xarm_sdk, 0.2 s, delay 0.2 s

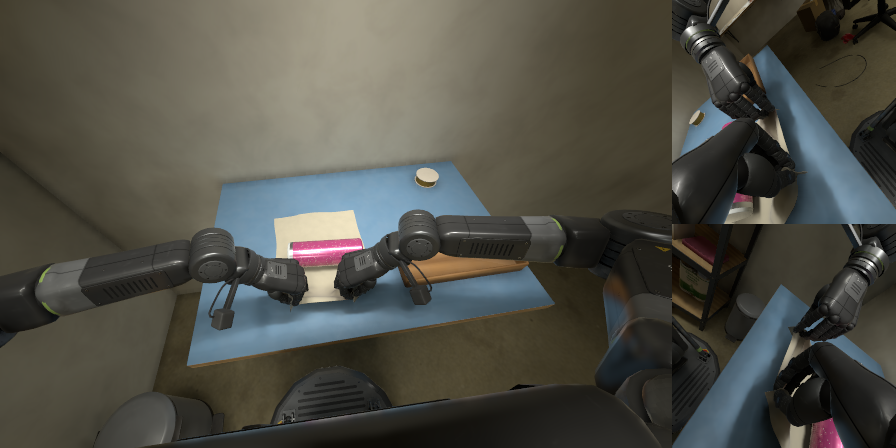R 300 -80 68, 0 0 -100, 3 100 0, 0, tips 16 42 121, 21 56 124, 4 56 124, -13 53 121, -28 55 109. L 298 63 69, -1 0 -100, -4 100 0, 0, tips 14 -38 125, 20 -51 126, 3 -49 126, -12 -47 122, -28 -48 110. Base. Head -7 50. Camera 71 -9 615, 62 -8 -78, -12 -99 0
right.set_servo_cartesian([300.3, -80.4, 67.5, 179.8, -0.1, 178.2])
right.set_gripper_position(0)
right.move_thumb(15.9, 42.4, 121.5)
right.move_index(21.0, 55.9, 124.4)
right.move_middle(4.0, 55.7, 124.1)
right.move_ring(-12.7, 53.2, 121.5)
right.move_little(-27.5, 54.5, 109.2)
left.set_servo_cartesian([298.4, 63.0, 69.5, 179.8, -0.3, -177.8])
left.set_gripper_position(0)
left.move_thumb(13.8, -38.4, 125.0)
left.move_index(20.1, -51.3, 125.9)
left.move_middle(3.0, -49.2, 125.8)
left.move_ring(-12.5, -46.8, 122.0)
left.move_little(-27.6, -48.5, 109.6)
base.move(0.0, 0.0, 0.0)
head.move(-6.8, 50.5)

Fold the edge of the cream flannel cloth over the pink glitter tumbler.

right.set_servo_cartesian([374.5, -85.7, 107.6, 179.8, -0.1, 178.2])
right.move_thumb(16.8, 48.1, 119.4)
right.move_index(20.6, 50.8, 122.5)
right.move_middle(4.0, 55.5, 123.6)
left.set_servo_cartesian([374.4, 57.3, 113.3, 179.8, -0.3, -177.8])
left.move_thumb(16.7, -56.7, 118.4)
left.move_index(19.6, -40.9, 121.9)
left.move_middle(4.0, -43.7, 123.1)
left.move_ring(-12.4, -47.6, 121.9)
left.move_little(-27.5, -48.5, 109.6)
head.move(-6.9, 50.4)
